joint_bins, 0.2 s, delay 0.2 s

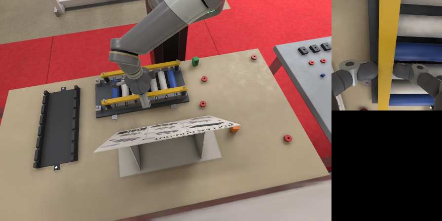R joints -5 60 -62 130 58 66 64, 315 -268 926, -2 11 -99, -98 20 5, 19, tips 0 -24 157, 30 95 176, 0 18 160, -30 95 176. Torso joints 881. Base. Camera 730 -322 1594, -42 14 -90, 38 92 -3

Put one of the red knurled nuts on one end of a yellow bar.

121 114 119 132 114 128 121 69 128 130 128 128 134 123 128 128 128 128 135 123 128 128 128 128
